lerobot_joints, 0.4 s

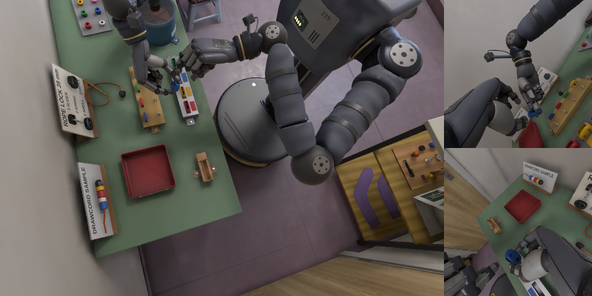R joints 68 36 -55 86 -78 80 -132, 531 -62 142, -61 57 -55, 79 38 -48, 11, tips 15 30 124, 15 66 126, 7 45 64, -10 42 57, -22 41 52. L joints 80 20 -78 129 16 -92 57, 493 -46 194, 61 0 -79, -66 54 -52, 15, tips 15 -26 124, 16 -68 125, 6 -44 74, -10 -40 66, -22 -39 59. Torso joints 636. Base. Camera 708 272 812, -28 -16 -95, -82 55 15
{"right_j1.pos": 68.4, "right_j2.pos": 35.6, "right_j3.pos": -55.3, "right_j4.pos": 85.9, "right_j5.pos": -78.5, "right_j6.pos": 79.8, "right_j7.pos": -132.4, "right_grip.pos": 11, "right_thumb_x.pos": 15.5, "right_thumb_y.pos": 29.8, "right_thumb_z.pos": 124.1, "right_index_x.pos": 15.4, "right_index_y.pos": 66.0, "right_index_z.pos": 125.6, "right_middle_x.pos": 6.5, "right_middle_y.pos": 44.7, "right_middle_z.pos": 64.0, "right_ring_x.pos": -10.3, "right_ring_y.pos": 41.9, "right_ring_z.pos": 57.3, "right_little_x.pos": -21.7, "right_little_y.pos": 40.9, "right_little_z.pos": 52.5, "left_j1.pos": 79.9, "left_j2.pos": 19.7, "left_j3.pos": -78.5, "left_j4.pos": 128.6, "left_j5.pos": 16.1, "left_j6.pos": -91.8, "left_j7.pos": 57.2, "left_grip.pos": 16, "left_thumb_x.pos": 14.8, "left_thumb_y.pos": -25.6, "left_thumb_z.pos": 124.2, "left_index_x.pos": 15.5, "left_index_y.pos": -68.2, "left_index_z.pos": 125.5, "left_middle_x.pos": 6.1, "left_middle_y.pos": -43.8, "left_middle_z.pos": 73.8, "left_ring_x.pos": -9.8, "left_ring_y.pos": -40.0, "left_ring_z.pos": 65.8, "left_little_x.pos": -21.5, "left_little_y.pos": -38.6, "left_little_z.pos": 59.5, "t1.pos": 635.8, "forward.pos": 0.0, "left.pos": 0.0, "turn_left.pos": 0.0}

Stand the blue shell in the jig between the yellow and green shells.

{"right_j1.pos": 68.4, "right_j2.pos": 35.6, "right_j3.pos": -55.3, "right_j4.pos": 85.9, "right_j5.pos": -78.5, "right_j6.pos": 79.8, "right_j7.pos": -132.4, "right_grip.pos": 0, "right_thumb_x.pos": 15.7, "right_thumb_y.pos": 35.4, "right_thumb_z.pos": 122.4, "right_index_x.pos": 16.2, "right_index_y.pos": 59.4, "right_index_z.pos": 124.2, "right_middle_x.pos": 6.5, "right_middle_y.pos": 44.7, "right_middle_z.pos": 63.9, "right_ring_x.pos": -10.0, "right_ring_y.pos": 41.7, "right_ring_z.pos": 57.8, "right_little_x.pos": -21.1, "right_little_y.pos": 40.5, "right_little_z.pos": 52.9, "left_j1.pos": 77.4, "left_j2.pos": 19.2, "left_j3.pos": -82.2, "left_j4.pos": 124.9, "left_j5.pos": 11.0, "left_j6.pos": -88.2, "left_j7.pos": 58.4, "left_grip.pos": 14, "left_thumb_x.pos": 15.1, "left_thumb_y.pos": -27.4, "left_thumb_z.pos": 124.1, "left_index_x.pos": 15.2, "left_index_y.pos": -66.0, "left_index_z.pos": 125.4, "left_middle_x.pos": 6.1, "left_middle_y.pos": -43.8, "left_middle_z.pos": 74.6, "left_ring_x.pos": -9.8, "left_ring_y.pos": -40.6, "left_ring_z.pos": 66.1, "left_little_x.pos": -20.8, "left_little_y.pos": -38.7, "left_little_z.pos": 58.7, "t1.pos": 636.2, "forward.pos": 0.0, "left.pos": 0.0, "turn_left.pos": 0.0}
